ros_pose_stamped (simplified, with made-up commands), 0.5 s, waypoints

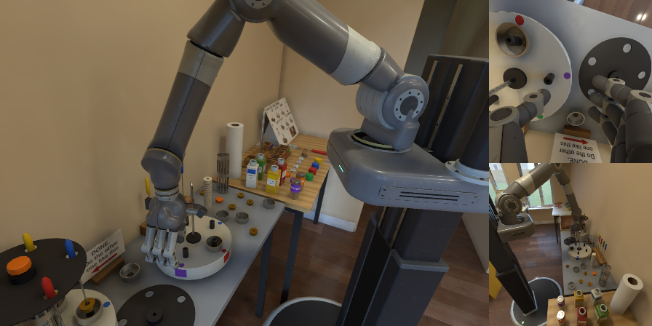R 578 88 128, -1 0 -100, 18 98 0, 66, tips 0 -46 176, 30 44 178, 0 43 178, -30 44 178. Base. Camera 369 643 677, 3 -90 -44, -100 -6 5
pose: {position: {x: 0.5777, y: 0.0883, z: 0.1277}, orientation: {x: -0.089, y: -0.996, z: -0.002, w: 0.005}}
gripper: {position: 0.0659}
thumb: {thumb_x: 0.0000, thumb_y: -0.0459, thumb_z: 0.1763}
index: {index_x: 0.0303, index_y: 0.0441, index_z: 0.1783}
middle: {middle_x: 0.0000, middle_y: 0.0434, middle_z: 0.1785}
ring: {ring_x: -0.0303, ring_y: 0.0441, ring_z: 0.1783}
base: {forward: 0.0000, left: 0.0000, turn_left: 0.000}

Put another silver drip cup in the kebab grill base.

pose: {position: {x: 0.7130, y: 0.0890, z: 0.0662}, orientation: {x: -0.133, y: -0.991, z: 0.001, w: 0.000}}
gripper: {position: 0.0666}
thumb: {thumb_x: 0.0000, thumb_y: -0.0463, thumb_z: 0.1763}
middle: {middle_x: 0.0000, middle_y: 0.0437, middle_z: 0.1785}
